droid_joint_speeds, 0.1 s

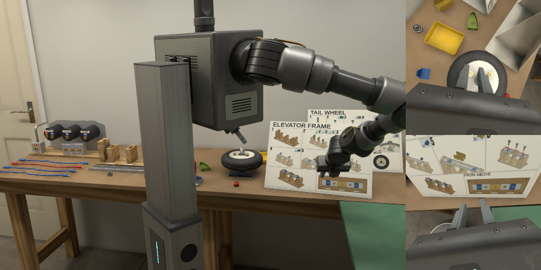R joints 69 44 -122 111 2 -28 -105, 484 -150 916, 45 54 -71, 77 -64 0, 30. L joints 69 67 -109 121 -20 -31 -92, 459 316 954, 49 -30 -82, -51 -86 1, 20. Torso joints 886. Base. Camera -588 -946 1444, 52 81 -27, 83 -55 -5

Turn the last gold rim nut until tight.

[0.00, 0.01, 0.00, 0.02, 0.00, -0.01, 0.00, 0.72, 0.22, -0.45, 0.01, 0.15, -1.14, -0.79, 2.18, 0.82, -0.003, 0.000, 0.000, 0.00]
